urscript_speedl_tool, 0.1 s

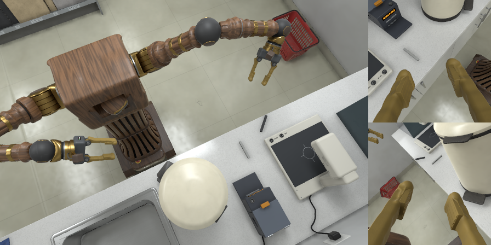R -248 850 174, 89 44 12, -22 65 -73, 44. L 319 919 486, -28 68 -68, -96 -15 25, 44. Camera 2177, 1 95 31, 100 -1 0

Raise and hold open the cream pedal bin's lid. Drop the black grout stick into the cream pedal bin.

speedl(in_tool([0.033, 0.061, 0.044, 0.31, 0.18, 0.63]), a=5) # right
rq_move(142) # right
speedl(in_tool([-0.135, -0.131, 0.118, 0.14, 0.04, 0.01]), a=5) # left
rq_move(142) # left
